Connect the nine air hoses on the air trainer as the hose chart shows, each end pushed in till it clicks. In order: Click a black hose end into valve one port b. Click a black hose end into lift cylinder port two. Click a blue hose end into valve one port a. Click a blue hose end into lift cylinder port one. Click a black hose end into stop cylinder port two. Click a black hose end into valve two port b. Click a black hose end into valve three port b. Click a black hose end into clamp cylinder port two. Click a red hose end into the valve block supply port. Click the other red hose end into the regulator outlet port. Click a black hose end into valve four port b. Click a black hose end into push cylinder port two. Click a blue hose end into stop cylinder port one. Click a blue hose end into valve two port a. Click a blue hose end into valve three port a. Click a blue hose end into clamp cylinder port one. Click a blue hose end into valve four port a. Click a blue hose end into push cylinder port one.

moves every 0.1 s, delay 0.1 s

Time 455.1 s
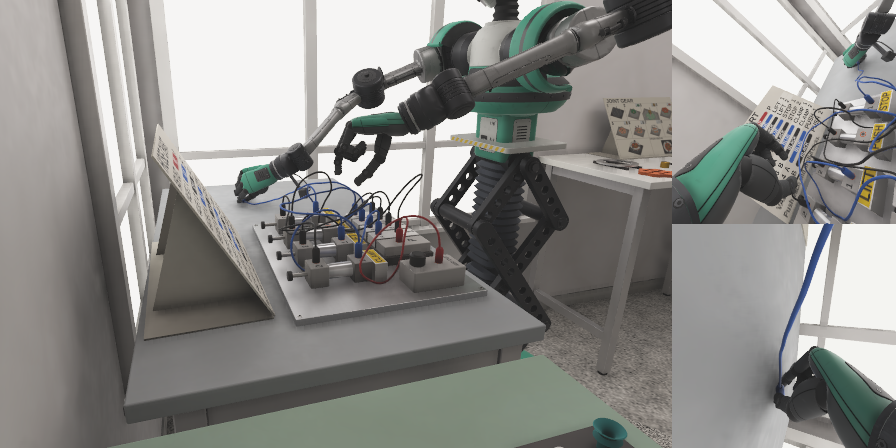C518 R432586580451564559422498437000t515536624i515559627m506543571r490540563l479539557e524508617 L507540455458591496586538466014t515474624i515432625m507457574r490460566l478461560e624473453

R509476492495502497500t502517494m500500497
R513462487488504495500t502516495i504480493m500500497r500500497l500500498
R519456482481504492500t502514495i503482493m500500497r500501497l500500498
R523455477477504489500t502516495i502480493m500500497l500500498
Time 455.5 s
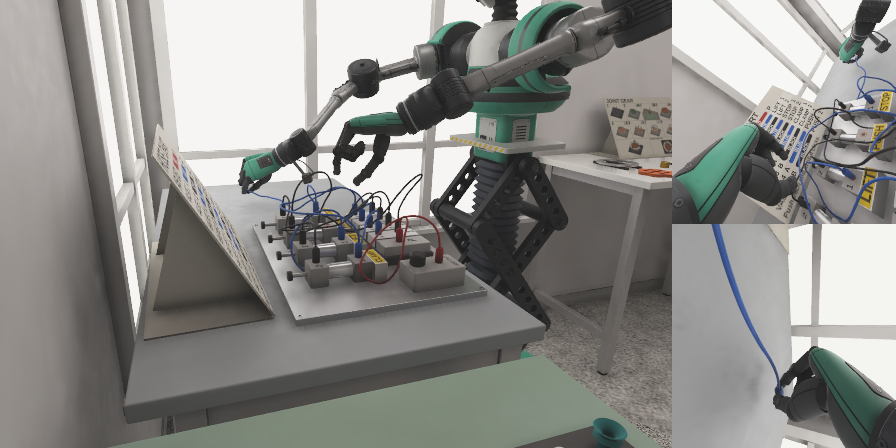C518 R437574574457575550420494441000t514535624i518558627m506543567r490541560l479540554e520498626 L507540455458591496586538466014t515474624i515432625m507457574r490460566l478461560e624473453

R524457471475504488500t503518493i502479491m500500497r500501497l500501498
R525461467476504488500i504480492m500500497l500501498
R525465465478503488500t503519493m500501498r500501498l500501498
R525467463479502488500t506517494i495481492
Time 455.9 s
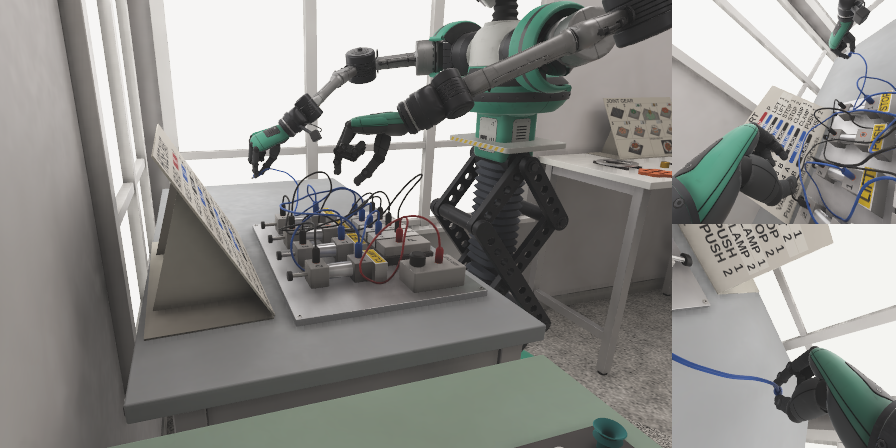C518 R448559560473594523416488448000t511536624i522556627m506544564r490542557l478541552e519490634 L507540455458591496586538466014t515474624i515432625m507457574r490460566l478461560e624473453

R525469462480501489500
R526472460481500489500t510517494m500501499r500501499l500501499
R525474459482500489500t509513496i500485495
R525475458483499489500t506509498i500489497
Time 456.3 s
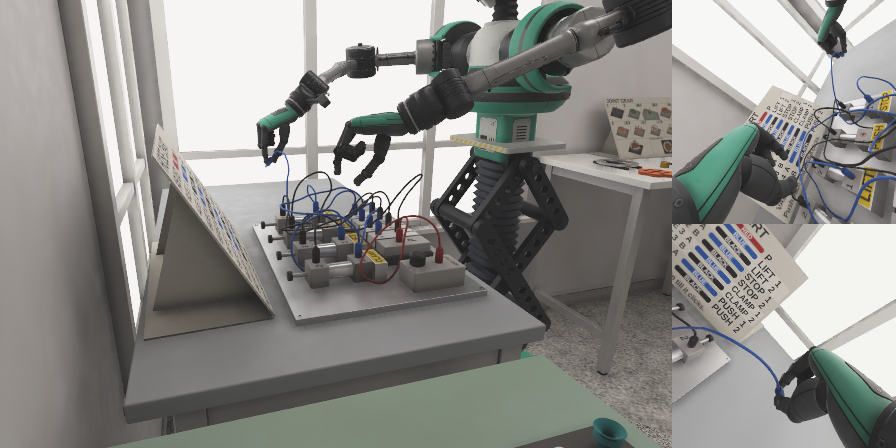C518 R459547542488599496413488452001t516535624i517558627m506545563r490543556l478542551e519488633 L507540455458591496586538466014t515474624i515432625m507457574r490460566l478461560e624473453

R524477458484499489500t503510497
R524479457485499490500i501489497m500500501l501500501
R525482456486500490500t500511497r500500501
R526484455486500490500
